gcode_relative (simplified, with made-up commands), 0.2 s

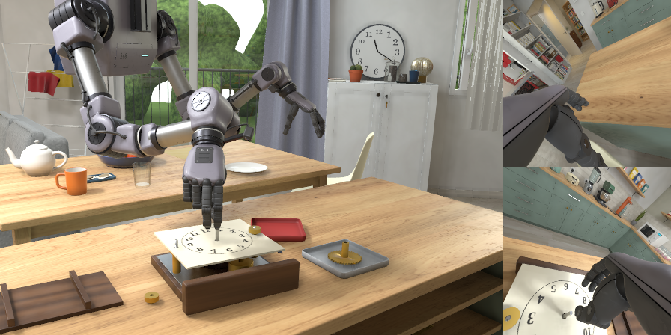R 551 -525 983, 1 0 -100, 31 -95 0, 34, tips 15 22 124, 23 71 125, 5 71 125, -11 40 66, -27 38 59. L 550 280 1026, 0 0 -100, -100 0 0, 96, tips 15 12 123, 26 -105 124, 5 -106 125, -16 -106 122, -40 -102 103. Base. Camera 889 -1375 1301, -29 93 -23, 95 30 2

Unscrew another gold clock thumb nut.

T1 G91 G1 X19.4 Y29.9 Z-0.8 A-0.1 B0.0 C-11.7 S33.9
